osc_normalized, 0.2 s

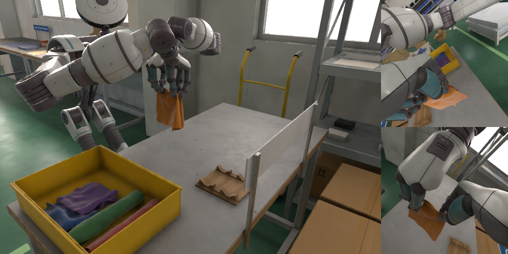R 731 -108 1138, -4 -1 -100, -1 100 0, 0, tips 22 45 154, 30 64 155, 6 63 155. L 632 -107 1138, 3 1 -100, -1 100 1, 0, tips 21 -48 152, 28 -67 153, 6 -65 156. Base. Camera 1413 -878 1465, -57 71 -42, 78 63 1

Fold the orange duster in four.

[0.000, 0.000, 0.000, 0.000, 0.000, 0.000, 1.00, 0.000, 0.000, 0.000, 0.000, 0.000, 0.000, 0.000, 0.000, 0.000, 0.000, 0.000, 0.000, 0.000, 0.000, 0.000, 1.00, 0.000, 0.000, 0.000, 0.000, 0.000, 0.000, 0.000, 0.000, 0.000, 0.035, -0.199, 0.000]
